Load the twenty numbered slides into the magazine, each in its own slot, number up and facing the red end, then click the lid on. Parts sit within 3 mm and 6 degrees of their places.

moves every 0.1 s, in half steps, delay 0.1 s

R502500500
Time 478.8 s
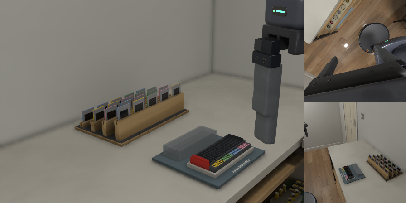C519 R539538329500600500595500532110e617456305

B503499502
B511497506
R503498504 B521495513
B532493519
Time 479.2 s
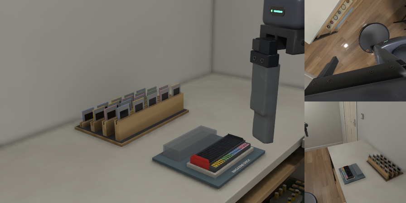C519 R539538330500600500595500532110e617456306

B541491524
B550489529
B556488533
B561487536
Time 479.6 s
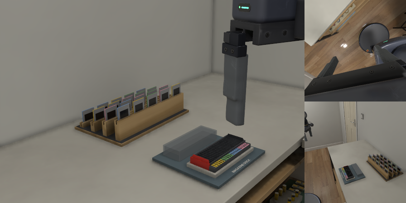C519 R533537343500600500592500540110e614456323

B563487538
B565486539
B566486539
B563487537
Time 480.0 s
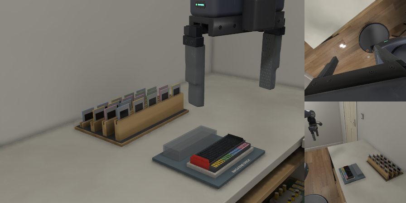C519 R525537357500600500587500549110e606456348

B559488535
B551489531
B545490527
B535492521
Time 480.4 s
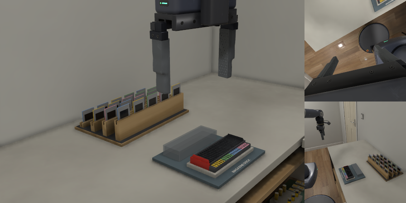C519 R514538372500600500581500558110e596456371

B526494516
B516496509
hold
hold
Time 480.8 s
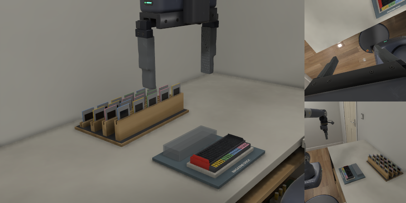C519 R509538379500600500578500562110e591456382

hold
hold
hold
hold
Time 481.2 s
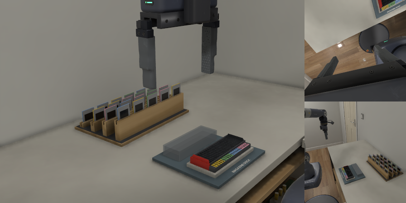C519 R509537379500600500578500562110e591456382

R501490516500504500492
R500482533500510500484
R498488555500516500500
R495500576500522500485
R495512594500526500500
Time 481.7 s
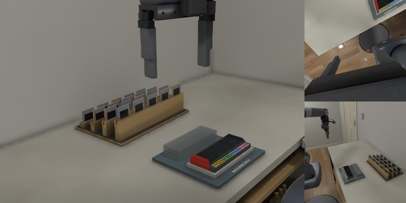C519 R509535385500600500583500556094e591456383

R495520607500530500493
R493526609500530500500
R491530611502530500492
R493532611502530500500
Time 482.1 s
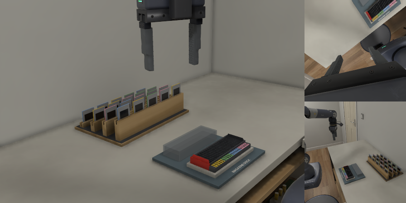C519 R507539407500600499593501538079e585457386

R495532609502532500492
R493534609502532502500
R493536607502530502493
R492536605502530500500
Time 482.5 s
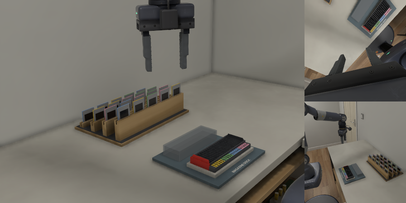C519 R505546431500600499599500515063e576460394

R492536605502530500492
R493538607502530500500
R492538605500530502492
R492538605500530502500
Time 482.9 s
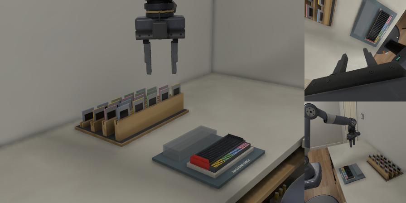C519 R503555454500600500600500493048e567466407

R492540605502530500494
R492540605502530500500
R494540603502530500500
R494542603502530500500
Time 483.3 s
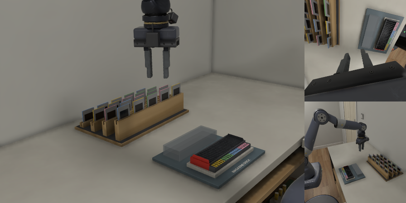C519 R502563477500600499595500470034e559476422

R492544603502528502500
R492544603502528502500
R493542599502528500500
R495540588500526500500
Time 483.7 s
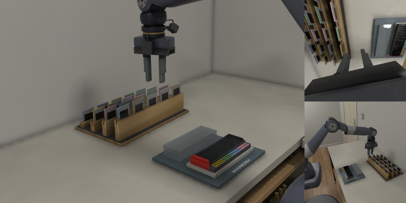C519 R500573499500600500587500450034e553491437

R495536574500522502500
R497528549502514502500
R497522529502508500500
R500510514502504500500
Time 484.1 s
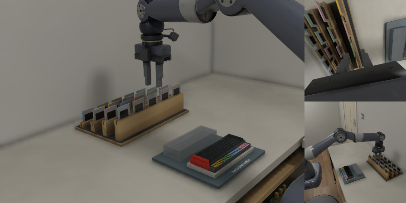C519 R499580515500600499578500437034e549510449

hold
hold
hold
hold
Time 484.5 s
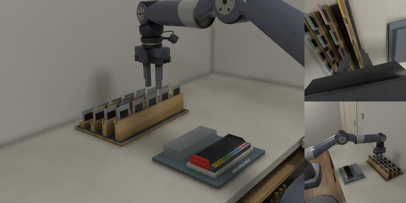C519 R499583517500600500576500435034e549513450

hold
hold
R502496498
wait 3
R497514492
R492532487
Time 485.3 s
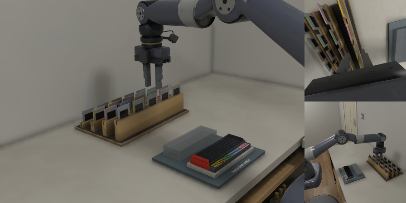C519 R499582517500600500576500435034e549513450

R494546489
R499554496
R502554498
R502546500
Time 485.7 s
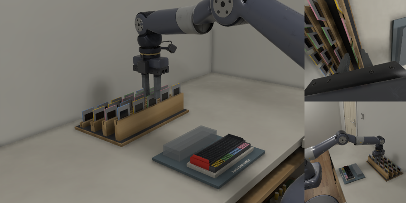C519 R497590516500600500576500435034e547515450

R502528500
R502514500
hold
R502500498
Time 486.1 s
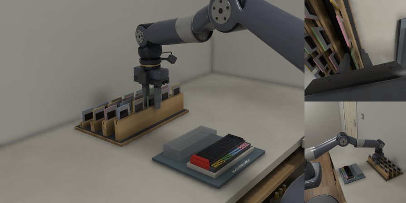C519 R497599516500600500576500435034e547518451

R502498498500500502487
hold
hold
hold
